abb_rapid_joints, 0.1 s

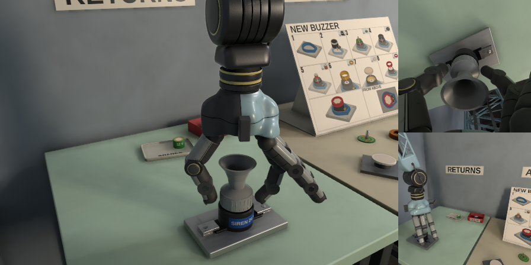R joints 3 19 -3 138 2 23 106, 482 -39 72, 1 0 -100, -40 -92 0, 62, tips 0 -44 175, 30 123 158, 0 41 178, -30 123 159. Torso joints 478. Camera 90 199 374, 84 -37 -39, -41 -91 -2
MoveAbsJ [2.7,18.9,-2.9,138.2,2.4,22.6,106.2], vmax, fine, tool0;
g_MoveTo 61.6;
Set_thumb [0.0,-43.5,175.3];
Set_index [30.3,123.4,158.2];
Set_middle [0.0,41.3,177.7];
Set_ring [-30.3,122.8,158.5];
Set_torso [478.0];

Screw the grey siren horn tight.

MoveAbsJ [8.7,18.9,3.7,138.2,-2.8,22.6,84.8], vmax, fine, tool0;
g_MoveTo 62.4;
Set_thumb [0.0,-43.5,176.2];
Set_index [30.3,124.5,156.9];
Set_middle [0.0,41.7,177.7];
Set_ring [-30.3,124.4,157.2];
